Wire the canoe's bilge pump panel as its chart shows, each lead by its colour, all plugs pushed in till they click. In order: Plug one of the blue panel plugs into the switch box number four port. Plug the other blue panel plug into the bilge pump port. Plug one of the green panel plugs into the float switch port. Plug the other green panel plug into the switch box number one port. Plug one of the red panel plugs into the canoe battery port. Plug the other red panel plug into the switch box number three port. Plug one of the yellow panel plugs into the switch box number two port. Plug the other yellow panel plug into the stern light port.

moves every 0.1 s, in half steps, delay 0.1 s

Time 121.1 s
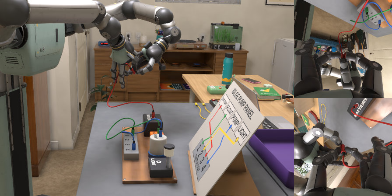C516 R487570589531573560435563457005t500488644i523578645m500511646r477578645e405511498 L491574593435563457555500417014t500518628i523420644m500486630r477421644e482513683

R500516479495502507500 L539496537503486505500i500485489r500487491
R503528464491502512500 L537504541504478507500i500490492r500489492
R506538449489504518500 L532510544505472509500r500491493
R505548435486504524500 L527516544506466510500i500498498
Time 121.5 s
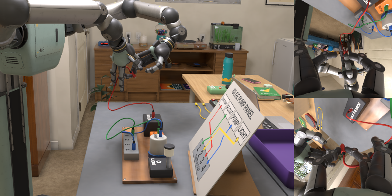C516 R488573583528577557432558455005t500488644i523578645m500511646r477578645e406511498 L499573600438562452564503423026t500523629i523402634m500479631r477404634e482513687

R506556425485504527500 L526518543506464510500
R508560420483504528500e533488525 L526518543508462509500r500498499
R506560421482504526500 L524518539508464509500
R508558420481504527500 L524518542507462512500
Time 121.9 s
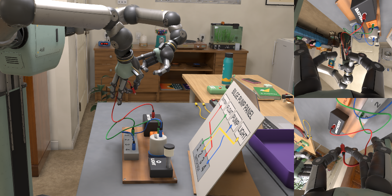C516 R489586567513586549421539453005t500488644i523578645m500511646r477578645e410510501 L506577609448560440581512442026t500523629i523404635m500479631r477398629e481522703

R508560420483504528500 L524518542506462510500
R509560422483506528500 L524518542506462510500r500499499
R505560428484504525500 L524518539506464510500
R504560438486502519500 L524518539507464512500r500498498
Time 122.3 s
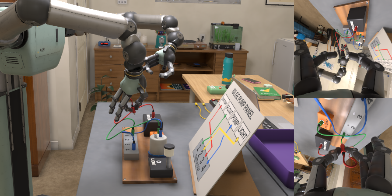C516 R491601548494593537413513453005t500488644i523578645m500511646r477578645e423511512 L513582619464560429593523471026t500523629i523404635m500479631r477399631e477532720

R503554452488502516500 L523518540507462512500
R501546469491502509500e536536528 L522518538506462510500
R498538485496502505500 L523518540506464510500
R497526495 L523516537506464510500
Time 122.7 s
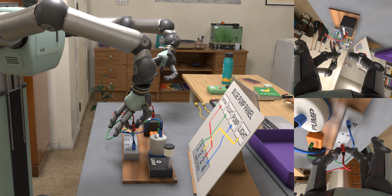C516 R491611539485594531412501453005t500488644i523578645m500511646r477578645e430515517 L518586626477561424595531497026t500523629i523404635m500479631r477399631e472537728

R498516497 L523516537508462509500
R497506499 L524518539508462509500
L523518537506464510500
L522518536506464510500e485502522
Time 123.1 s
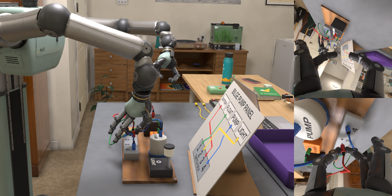C516 R491615538485594530412500453005t500488644i523578645m500511646r477578645e431518517 L524590635494564423589538524026t500523629i523404635m500479631r477399631e467540736

L523518537507462512500
L523516537506462510500
L523518537508464509500
L525518536508464509500
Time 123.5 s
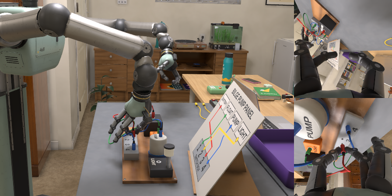C516 R491615538485594530412500453005t500488644i523578645m500511646r477578645e431518517 L531595644511568428573543552026t500523629i523404635m500479631r477399631e462541743

L524518535507462512500
L522518536507462512500
L523516537508464509500
L525516536508464509500
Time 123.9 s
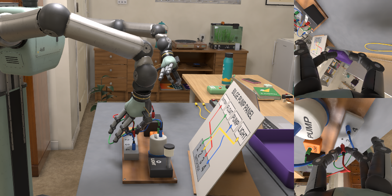C516 R491615538485594530411500453005t500488644i523578645m500511646r477578645e431518517 L537599651523573435555546570026t500523629i523404635m500479631r477399631e460542744

L524518535506462510500
L524518535507462512500
L525518536509462511500
L524516535508464509500
